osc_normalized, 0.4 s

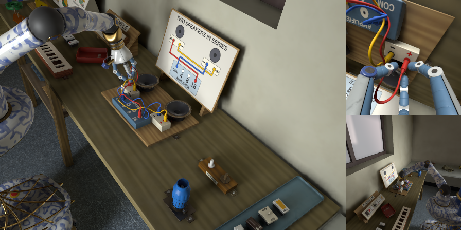R 564 -223 83, 17 -25 -95, 50 85 -14, 26, tips 0 -21 146, 17 10 147, -19 13 146. Base. Camera -258 -992 850, 64 41 -65, 59 -80 8

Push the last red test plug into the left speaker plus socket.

[0.005, -0.008, 0.013, 0.082, 0.056, -0.003, 0.64, 0.000, 0.000, 0.000, 0.000, 0.000, 0.000, 0.006, -0.010, -0.005, 0.000, 0.000, 0.000]
